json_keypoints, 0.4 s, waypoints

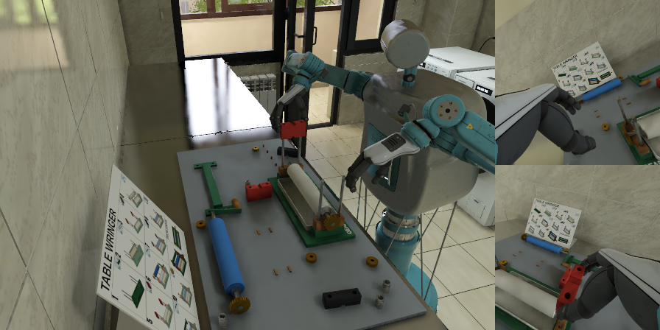R 479 -33 224, -2 49 -87, 100 1 -2, 78, tips 15 2 124, 21 95 125, 4 95 125. L 453 367 251, 17 -21 -96, -97 -20 -13, 60, tips 15 -9 125, 21 -84 126, 4 -84 126. Base. Camera 883 991 713, -21 -84 -50, -97 25 -2
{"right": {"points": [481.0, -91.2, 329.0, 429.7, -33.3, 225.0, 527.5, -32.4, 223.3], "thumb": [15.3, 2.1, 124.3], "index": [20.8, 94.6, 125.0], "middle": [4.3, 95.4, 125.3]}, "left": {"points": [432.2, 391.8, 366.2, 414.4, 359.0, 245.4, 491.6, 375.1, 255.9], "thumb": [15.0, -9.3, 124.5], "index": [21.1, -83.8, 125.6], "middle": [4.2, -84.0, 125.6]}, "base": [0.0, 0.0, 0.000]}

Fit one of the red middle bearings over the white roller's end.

{"right": {"points": [479.4, -91.8, 291.2, 436.9, -33.2, 187.0, 519.8, -33.2, 186.1], "thumb": [17.1, 39.5, 120.3], "index": [19.9, 67.7, 124.3], "middle": [3.9, 82.7, 125.2]}, "left": {"points": [432.3, 391.5, 366.7, 414.7, 358.7, 245.9, 491.8, 374.8, 256.4], "thumb": [15.0, -9.4, 124.5], "middle": [4.3, -84.0, 125.7]}, "base": [0.0, 0.4, 0.000]}
